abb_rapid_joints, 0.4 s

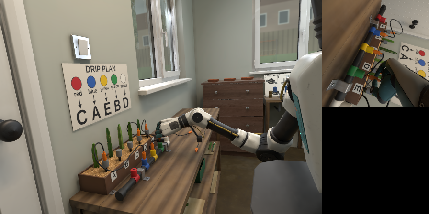R joints 24 33 110 48 -49 -83, 641 -337 100, 85 -29 -43, 33 94 2, 1, tips 18 35 106, 18 57 109, 7 45 63, -10 43 56, -22 42 51. Torso joints 188. Base. Camera 176 447 409, 48 -86 -18, -88 -47 -8
MoveAbsJ [24.0,32.7,109.7,47.9,-49.3,-83.3], vmax, fine, tool0;
g_MoveTo 0.9;
Set_thumb [18.0,35.2,106.3];
Set_index [18.5,57.2,108.6];
Set_middle [6.8,45.0,63.1];
Set_ring [-10.0,43.3,55.8];
Set_little [-21.7,41.7,50.5];
Set_torso [187.5];
Set_base [0.0,0.0,0.0];

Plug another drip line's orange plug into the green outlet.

MoveAbsJ [24.0,32.3,109.5,47.3,-49.6,-84.1], vmax, fine, tool0;
g_MoveTo 0.0;
Set_thumb [21.0,61.2,87.3];
Set_index [24.4,31.3,88.1];
Set_middle [6.8,44.5,63.1];
Set_ring [-10.1,43.5,55.6];
Set_little [-21.1,41.1,50.9];
Set_base [0.0,-0.1,0.0];
